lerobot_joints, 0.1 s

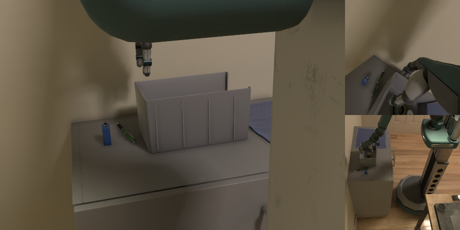R joints -5 55 105 -17 11, 621 70 178, -2 12 -99, 100 -7 -3, 71, tips 15 4 124, 21 89 125, 4 90 126. Torso joints 863. Camera -214 204 382, 91 -21 -36, -24 -97 -5
{"j1.pos": -5.0, "j2.pos": 55.4, "j3.pos": 105.4, "j4.pos": -16.7, "j5.pos": 11.2, "grip.pos": 73, "thumb_x.pos": 14.7, "thumb_y.pos": 4.1, "thumb_z.pos": 124.4, "index_x.pos": 21.0, "index_y.pos": 89.4, "index_z.pos": 125.3, "middle_x.pos": 3.6, "middle_y.pos": 89.8, "middle_z.pos": 125.6, "t1.pos": 863.4}

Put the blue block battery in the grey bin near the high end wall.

{"j1.pos": -9.8, "j2.pos": 59.2, "j3.pos": 101.2, "j4.pos": -16.9, "j5.pos": 11.7, "grip.pos": 74, "thumb_x.pos": 14.9, "thumb_y.pos": 4.2, "thumb_z.pos": 124.5, "index_x.pos": 20.9, "index_y.pos": 89.6, "index_z.pos": 125.3, "middle_x.pos": 3.7, "middle_y.pos": 90.4, "middle_z.pos": 125.6, "t1.pos": 863.3}
